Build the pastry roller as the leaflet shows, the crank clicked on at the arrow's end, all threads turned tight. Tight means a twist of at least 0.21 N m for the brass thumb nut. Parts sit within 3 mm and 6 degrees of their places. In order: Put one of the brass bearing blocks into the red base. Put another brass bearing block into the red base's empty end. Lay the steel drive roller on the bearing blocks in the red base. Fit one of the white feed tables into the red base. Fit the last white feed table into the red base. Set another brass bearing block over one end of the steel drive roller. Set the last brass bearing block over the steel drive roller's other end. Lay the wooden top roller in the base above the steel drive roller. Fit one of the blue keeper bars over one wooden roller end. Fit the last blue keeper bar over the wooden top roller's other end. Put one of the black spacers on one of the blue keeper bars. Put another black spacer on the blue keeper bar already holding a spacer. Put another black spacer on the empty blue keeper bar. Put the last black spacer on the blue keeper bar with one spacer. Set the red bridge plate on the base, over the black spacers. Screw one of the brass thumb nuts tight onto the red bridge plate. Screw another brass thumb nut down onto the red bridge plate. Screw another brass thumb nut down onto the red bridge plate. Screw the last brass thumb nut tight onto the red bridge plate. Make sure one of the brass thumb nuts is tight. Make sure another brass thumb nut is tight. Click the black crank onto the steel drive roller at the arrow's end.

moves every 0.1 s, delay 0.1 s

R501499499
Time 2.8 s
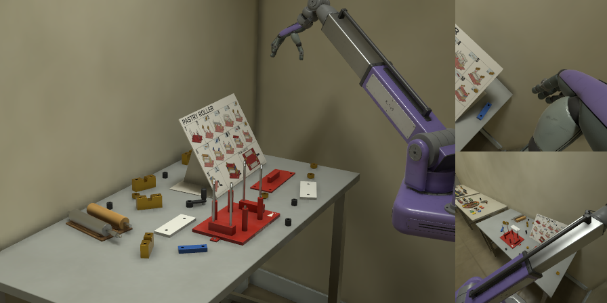C519 R561635922500600500406500535093t515490622i521603619m504605623r487605619l472601598e600598898

hold
Ri501500500r500493502l500498501
Ri502500500m501500500r500464501l501481507
Rm502500500r501442485l504457503
Ri502500500m502500500r503438464l509439482
Rr504460461l509450468
Rr503482471l507473470
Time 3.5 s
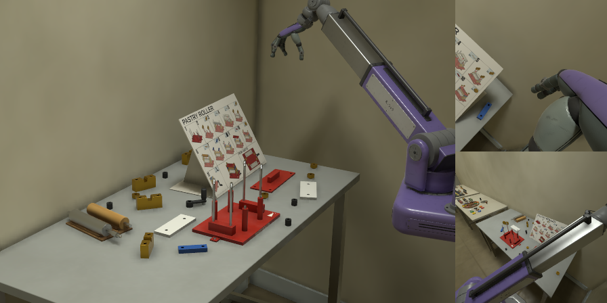C519 R562635922500600500406500535093t515490622i523603619m506605623r488549608l475560603e600598898

Rr501495487l503492483
hold
R500500500r500499498
Rr500500498l501500498e499500500
Re501499500
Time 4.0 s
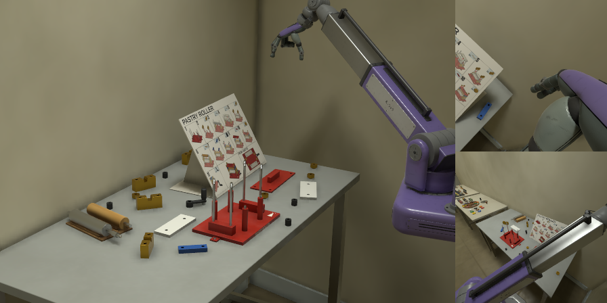C519 R561635923500600500406500535093t515490622i524603619m506605623r491531580l481533572e600598898

Rl501500499e501499500
R501500499e500499499
Re500498498
Re501498499
Re500499499
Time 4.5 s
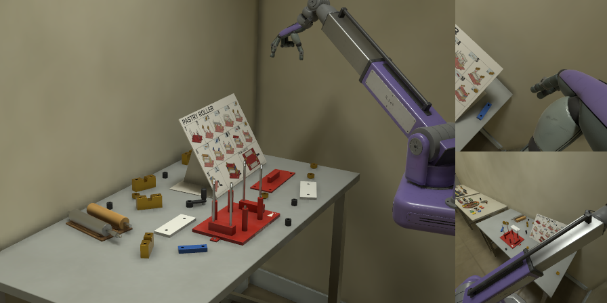C519 R561635923500600500406500535093t515490622i524603619m506605623r491531578l482532571e600597897

Re500498500
Re500498499
Re501497499
Re500498499
Re501497499
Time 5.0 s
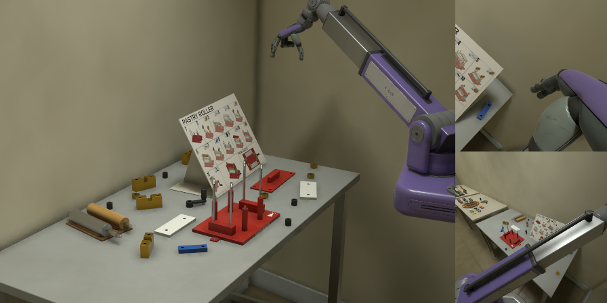C519 R561636923500600500406500535093t515490622i524603619m506605623r491531578l482532571e600596897

Re500497498
Re500498499
Re501498499
R501498500e500498500
Re501497500
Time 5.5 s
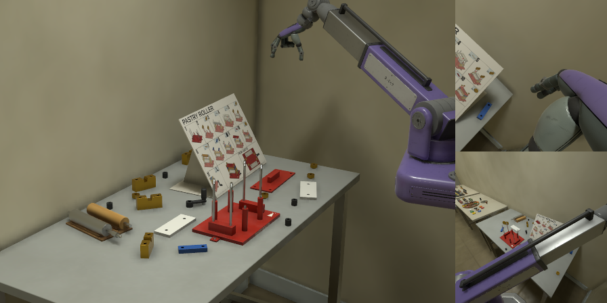C519 R561636922500600500406500535093t515490622i524603619m506605623r491531578l482532571e601595896

Re500498500
hold
hold
hold
Rt505503501i500503499m500501500
Rt533523502i500509496m500508498r499502504l500500502
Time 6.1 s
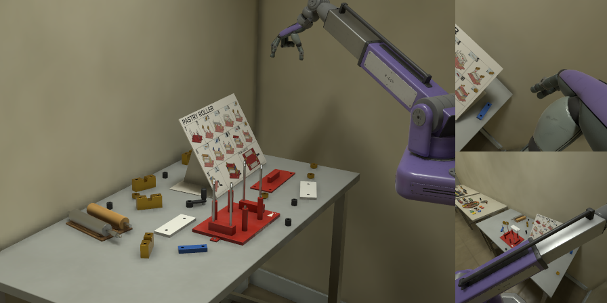C519 R562635923500600500406500535093t515490622i524603619m506605623r491531578l482532571e601595896

Rt556552490i501523487m500517495r497523530l497508515
Rt554578470i502529480m499534483r491571538l487535531
Rt519588454i502526479m498533480r493594518l479573519
Rt488569459m498521485r494587487l482579495
Rt478541475m499510491l486554482
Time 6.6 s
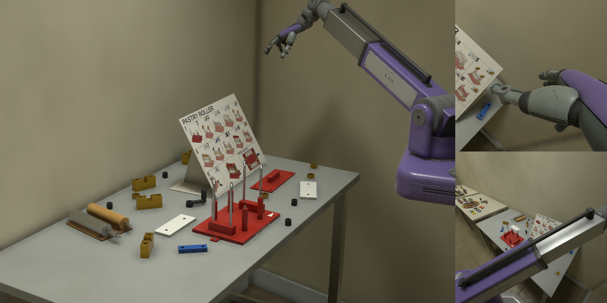C519 R562635923500600500406500535056t579563598i526633601m505636609r484591619l472564601e601594896

Rt486515491i501500499m500502498
Rt494499504i501493507m500481514r501497502l498503497
Rt493489514i502483515m500429520r503455522l502482513
Rt485482518i502479517m501395490r507407508l512442517
Rt477480514i502483512m501408463r508399471l520418492
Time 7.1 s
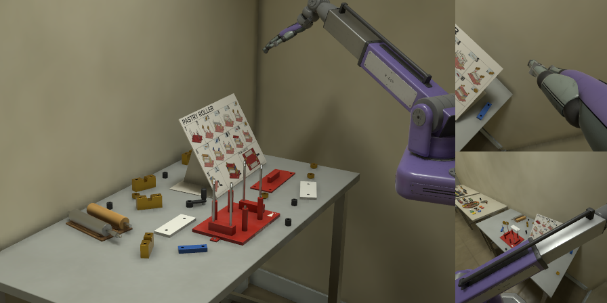C519 R562635923500600500406500535013t556599580i527632601m504622617r483628605l459615587e601594896

Rt481486507r505430455l519431472
Rt489492503i500492504r503473461l514465466
Rt497497500m500496491l507490478
Rt499498501m500498492r500500494
R491505499503497501500t500499500r500499497l501499495
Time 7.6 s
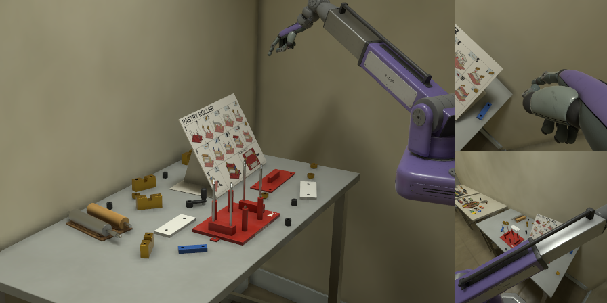C519 R562635923500600500406500535000t533579594i529612615m505530581r492527572l480530569e601594896

R474516500507492503500l501500498
R460525500510488505500t500499500
R455529500511487505500r500500499
R456528501512487506500
R456528501512486506500
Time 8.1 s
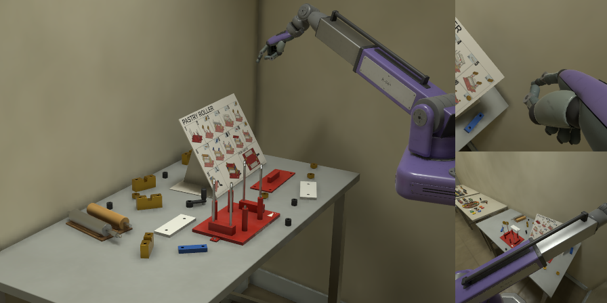C519 R548644924494599511403492521000t533578594i529610615m505529574r492526569l481528565e592604896

R457528501512486506500
R456528500512486507500
R456528501512486507500
R456528501511487507500
R466522501509490506500
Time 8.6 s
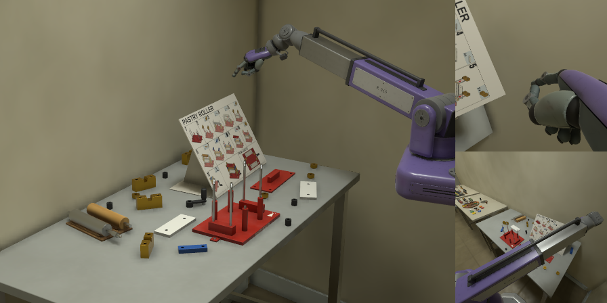C519 R524659925480594529402481494000t533578594i529610615m505529574r492526569l481528564e577621897

R482512500
R497502500501498502500
hold
hold
hold
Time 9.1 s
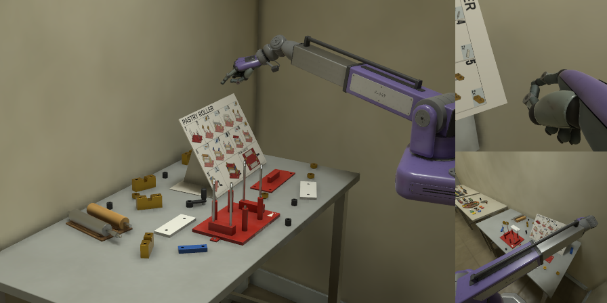C519 R515665926472590533404476483000t533578594i529610615m505529574r492526569l481528564e571628898

hold
R501498499
hold
R502498499
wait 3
B503497500
B510487500
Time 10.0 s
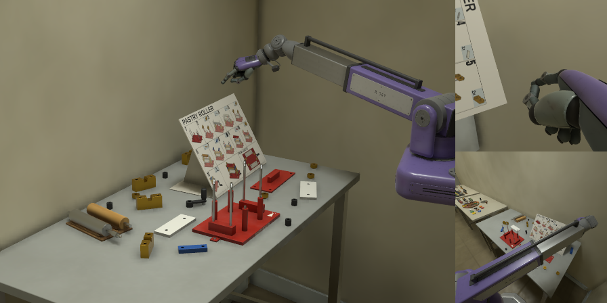C519 R515665926472590533404476483000t533578594i529610615m505529574r492526569l481528564e571628898

B519475500
B525468500
B525469500
B518478500
R501497497
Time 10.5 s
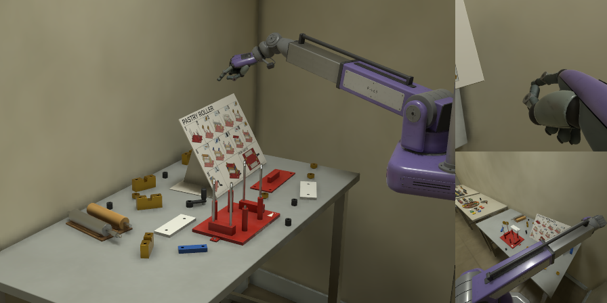C519 R510665941472590533404476483000t533578594i529610615m505529574r492526569l481528564e567628912

R502495495501500500500
hold
hold
hold
hold
